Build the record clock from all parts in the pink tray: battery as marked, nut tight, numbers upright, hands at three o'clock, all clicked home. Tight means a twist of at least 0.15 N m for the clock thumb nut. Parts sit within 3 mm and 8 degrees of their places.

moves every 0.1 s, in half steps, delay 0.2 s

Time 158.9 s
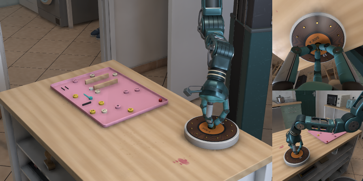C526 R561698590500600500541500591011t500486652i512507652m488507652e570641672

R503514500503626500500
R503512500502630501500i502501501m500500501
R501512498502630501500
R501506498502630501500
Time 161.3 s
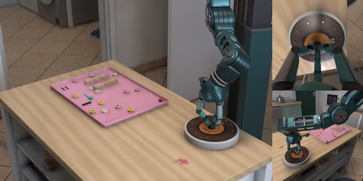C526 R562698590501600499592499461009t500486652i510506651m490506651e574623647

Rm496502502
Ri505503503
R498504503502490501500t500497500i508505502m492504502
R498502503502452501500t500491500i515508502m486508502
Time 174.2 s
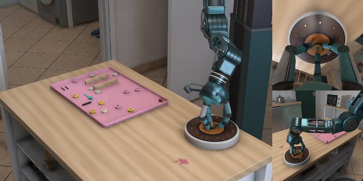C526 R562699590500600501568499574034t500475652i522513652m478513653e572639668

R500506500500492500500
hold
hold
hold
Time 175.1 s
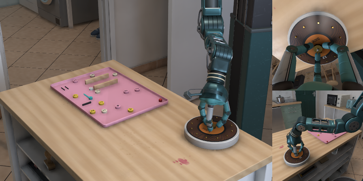C526 R562700590500600500538500592029t500478652i521512653m481511653e570641672

Rt500501500i499499500m502499500
Rt500507497i491495495m510494495
Rt500515492i481489488m520489488
Rt500521488i473485482m527484481
hold
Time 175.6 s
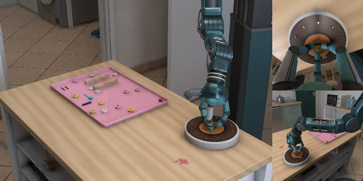C526 R562700590500600500538500592023t500481653i518510653m483510653e570641672

hold
hold
R499498502500502500500t500519490
R499498502500528500500
R499500502500562500500
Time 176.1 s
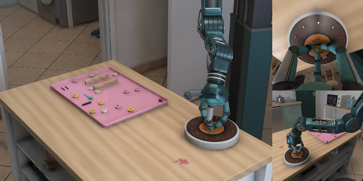C526 R562701590500600500539500592021t500482652i517510652m484509652e570641672

R499500502502584501500
R499498502502590501500m524486484
R500500503500590500500
R502500501500592500500
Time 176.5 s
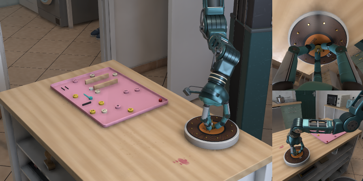C526 R561701590500600500578500562021t500482652i517510652m485509652e573638667

R501500498500592500500
R498500499502590501500t500521489i477487485
R497500500502564501500
Ri474485484m522487485
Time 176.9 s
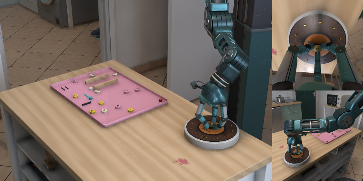C526 R562700590500600499599500512020t500481652i517510652m485508652e574633659

hold
hold
Rt500516492i477486486m519489488
R503508502501502498500t500502499i493495497m507496497
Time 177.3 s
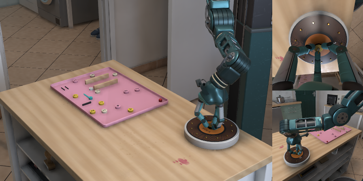C526 R561699590499600500600500493013t500488649i516509651m488507650e575629653

Rt500495502i503502501m498501501
Rt500494502i504502501m497502501
Rt500493502i505503501
Rt500492502i505503501m496503501
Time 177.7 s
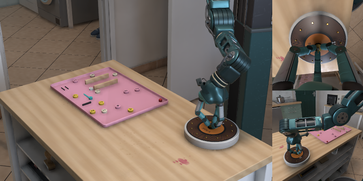C526 R561699590500600500600500492014t500487649i516509651m488507650e575629653

Ri504502501
Rt500492503i501501501
R498508503t500491504
Rt500490504
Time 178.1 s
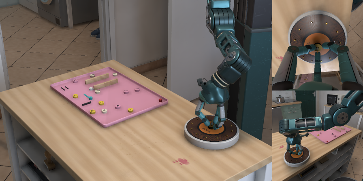C526 R562699590500600500600500491023t500485649i521512652m483510651e575629653

Rt500489505
Rt500488505
Rt500487505
Rt500487505
Rt500494502
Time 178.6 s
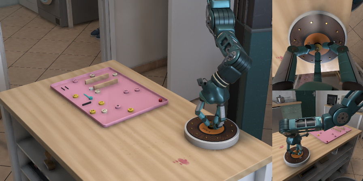C526 R562699590500600499600500491024t500483650i521512653m483510651e575629653

Rt500503499i501501500m498501500
R499500502t500500498i505503500m493504500
R499492502i506503501m492504501
R500478500i506503501
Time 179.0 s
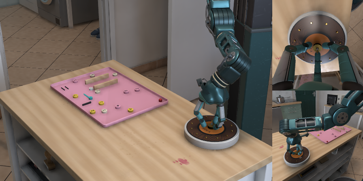C526 R562700590500600500600500491031t500473653i521512652m482510651e575629653

R500464500i502501500
R492454504i499500500
R478452513
R446466533500498500500
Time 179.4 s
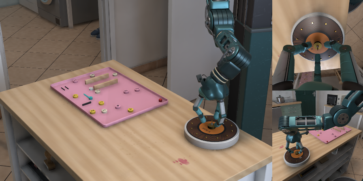C526 R561693590500600500600500492042t500472652i526515653m476514652e574630655

R412486552t500499501
R391498567
R386500570500498500500
R387500569
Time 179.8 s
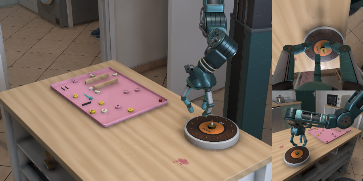C526 R546689599500600500600500492042t500471653i525515653m475514652e568637664

R389500567502496501500
R389500567
R389502567
R389500567499498502500
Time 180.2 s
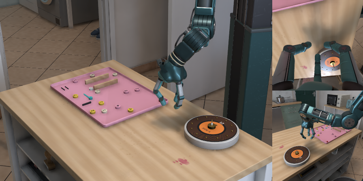C526 R523689614501600500600499495042t500471653i525515653m475514652e560641674

R389500567
R387500569499496502500
R389502567
R391510567502498501500
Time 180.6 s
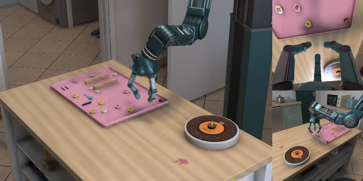C526 R502689626501600500600499496042t500471653i525515653m475514652e555642680

R397522563502498501500
R424550546
R461572523
R490560507
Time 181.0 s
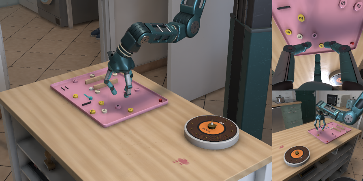C526 R479694640501600500600499498042t500471653i525515653m475514652e545641684

R500526500
R501504498
hold
Rt500503500i498499500m501499500
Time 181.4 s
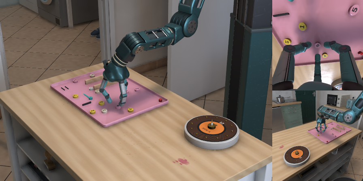C526 R478701641501600500600499498042t500471653i525515653m475514652e544641684

R500508500t500506500i495497500m504498500
R501518498500498500500t500506500
R501524498t500506500i495497500m504498500
R501522498t500506500i495497500m504498500
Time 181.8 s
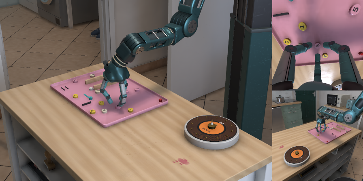C526 R478703641500600500600500498035t500475653i522513653m477513652e545641684

R500518500t500506500i495497500m504498500
R500518500t500506500i495497500m504498500
R500514500t500506500i495497500m504498500
R502516501t500505500i495497500m504498500
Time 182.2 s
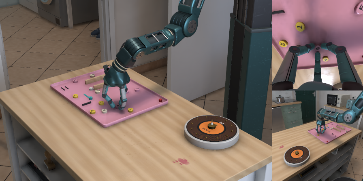C526 R478707640500600500600500499021t500483653i516509653m482510652e544641684

Rt500503498i496498498m503498498
Ri496498497m504498497
Rt500503498
hold
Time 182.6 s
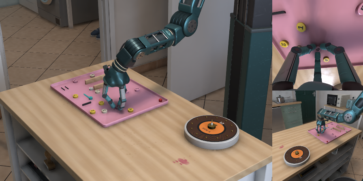C526 R477707640499600500600501499018t500485652i515509652m483510652e544640683

Rm504498499
hold
hold
R506504502
R506488502
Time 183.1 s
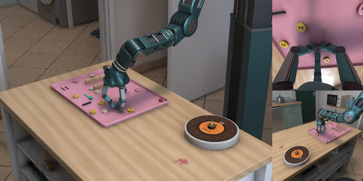C526 R477707640499600500600501499018t500485652i515509652m483510652e544640683

R507460498501504498500
R514434491500510500500i496498499
R550436470500518500500i496498499
R588454448500528500500i496498499
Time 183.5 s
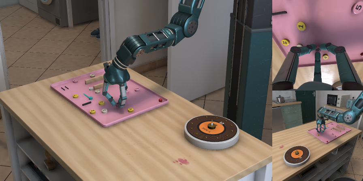C526 R479700640500600500600500496018t500485652i515509652m483510652e545641684

R611478430500532500500
R618492423501534498500
R620500422501534498500
R620500422500534497500
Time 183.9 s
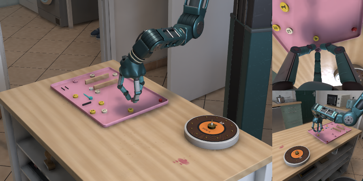C526 R499694627499600500597501475018t500485652i515509652m483510652e552641678

R618500423500534497500
R620500424501532498500
R621500423500532500500
R616504424498532499500
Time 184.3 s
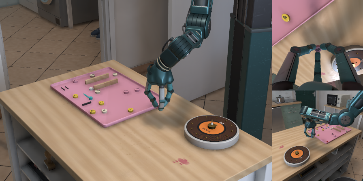C526 R524694611500600500588501453018t500485652i515509652m483510652e559637666

R595516438500528497500
R568528455500520497500
R537524477
hold
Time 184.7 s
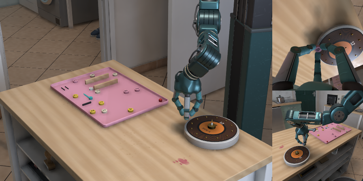C526 R544697599500600500578501437018t500485652i515509652m483510652e565628652

hold
R497500500500500500500
hold
hold
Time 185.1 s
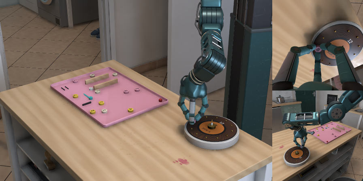C526 R545698598500600500577500436018t500485652i515509652m483510652e565626650

R500502500
R499504502
R499510502
R499512502
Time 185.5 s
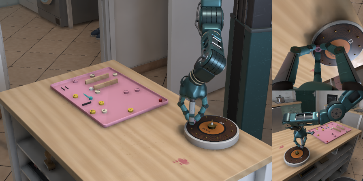C526 R545699598500600500577500436018t500485652i515509652m483510652e565626650

R500508500
R500502500500498500500
hold
R500502500
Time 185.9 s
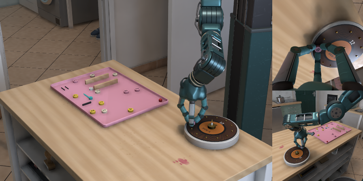C526 R545700598500600500577500436018t500485652i515509652m483510652e565626650

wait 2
R500500500t500502499i497499499m503498499
Rt500501500i499500500m501499500
R500498500t500499500i501500500m499500500
R500496500t500499500i501501500m499501500
R500486500t500498500i502501500m498501500
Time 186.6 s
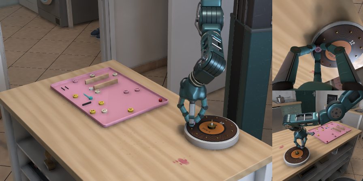C526 R545700598500600500578500437020t500484653i515509653m483510652e565626650

R500478500t500497500i502501500m498501500
R500474500t500494500i504502500m496502500
R502478501m498501500
R500486500m499500500
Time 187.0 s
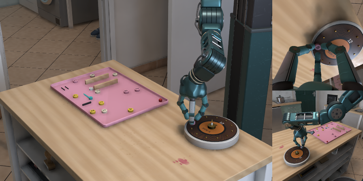C526 R545696598500600500578500437026t500480653i518510653m480511652e565627651

hold
hold
hold
R474498543500494500500t500503500i497498500m502499500
R447494585500488500500t500506500i495497500m504498500
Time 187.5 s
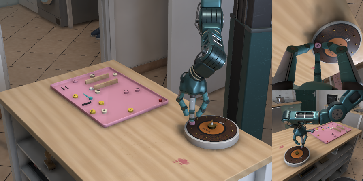C526 R545695598500600500578500437030t500477653i520512653m479512652e565627651

R432496616500486500500m504498500
R429496617500490500500t500506500i495497500m504497500
R429500617m504497500
R431502613500502500500m504497500
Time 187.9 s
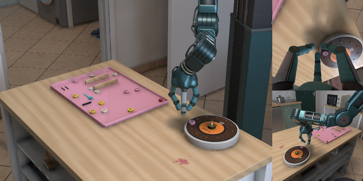C526 R535694614500600500582500443021t500483653i516509653m483510653e563640671

R432502613500508500500t500507497i491495495m508495496
R432500613502514501500t500500499i499499500m502499500
R430500612502518501500t500498500
R431500613502522501500
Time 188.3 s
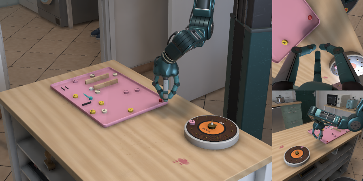C526 R521694637501600499580499441007t500489651i509505651m489506651e562646688

R431500613502528501500
R430500612502532501500
R430500612502534501500
R430502612502534501500
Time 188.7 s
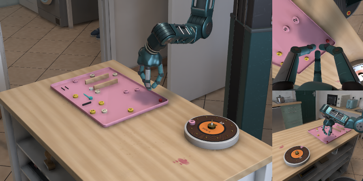C526 R506694661501600500569499428012t500486652i512507653m488507652e561647697

R430502612502536501500
R430500612502538501500
R430500612502538501500
R428500611502538501500
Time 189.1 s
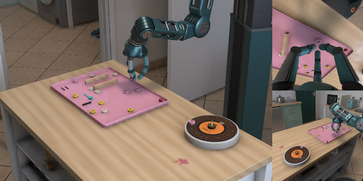C526 R494694681501600499553499415012t500486652i512507653m488507653e558647700

R428500611502536501500
R431502608502534501500
R446524584502526501500
R464544553502516501500
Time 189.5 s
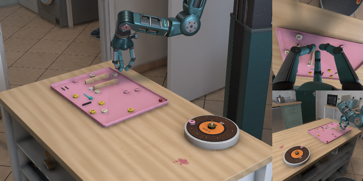C526 R478694707501600499526499403012t500486652i512507653m488507653e545644703

R483538523
R495516506
hold
hold
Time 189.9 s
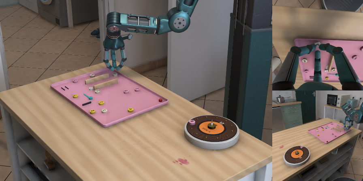C526 R472701717501600499516499401012t500486652i512507653m488507653e540643705

R500508497
R498518496
R500522497
R498518499
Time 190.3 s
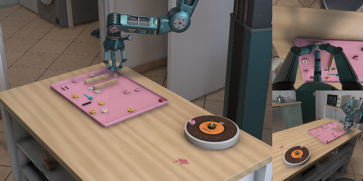C526 R472701717500600500516500401012t500486652i512507653m488507653e541643705

R500514500
R500508497
R501504488
R503502480
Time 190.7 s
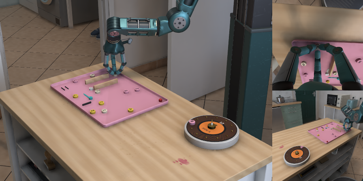C526 R472705716500600500516500401012t500486652i512507653m488507653e540643705

R505502474
R505500474
R502500484i501501500
hold
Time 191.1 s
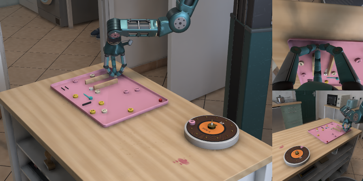C526 R473706712500600500516500401012t500485652i512507653m488507653e541643703

R498500499t500501501
hold
hold
hold
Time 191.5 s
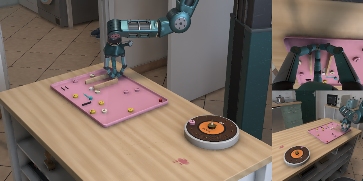C526 R473705711500600500516500401012t500486653i513507653m488507653e540643703

hold
R500494500t500498500i501501500m498501500
R500486500t500491500i506503500m494504500
R500474500500502500500t500485499i511506500m489506500
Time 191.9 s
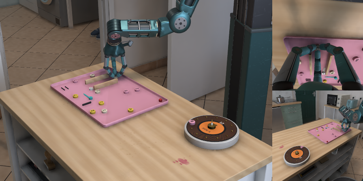C526 R473705711500600500516500401012t500487653i513507653m488507653e540643703

R502470501500506500500i511506500m489506500
R500484500502516501500
R500502500502526501500
R500508500500520500500
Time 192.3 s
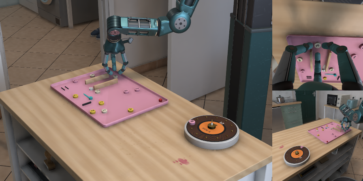C526 R473700711500600500513500401037t500472652i523513653m477513652e540643703

hold
R499500502500502500500
hold
hold
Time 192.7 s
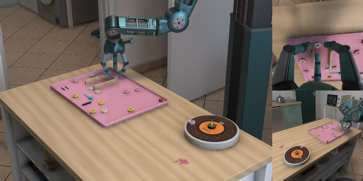C526 R473701711500600500502500400041t500471652i525514653m475514653e538642703

R501512498t500502501i497498500m503499500
R500522497t500504501i495497500m504497500
R501526498t500504500
R500520500t500506500i495497500m505497500
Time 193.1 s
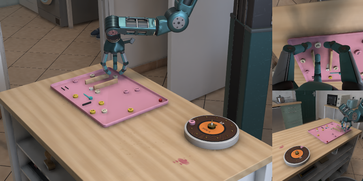C526 R473702711500600500502500400040t500472652i525514653m475514653e538642703

R500518500t500506500i495497500m505497500
R500516500t500505500i495497500m505497500
R500514500t500506500i495497500m505497500
R500516500t500505500i495497500m505497500
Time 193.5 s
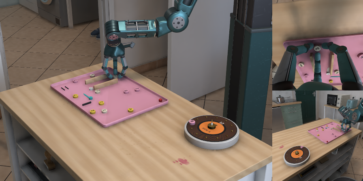C526 R473707711500600500502500400027t500478653i519511653m481511653e538642703

Rt500505500m505497500
Rt500503498i496498498m504498498
hold
hold
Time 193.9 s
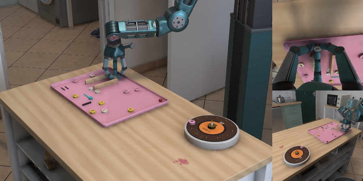C526 R473707711499600500502501400019t500483653i515509653m485509653e538642703

hold
hold
R502504501
R503490500499500502500
R503466500499504524500
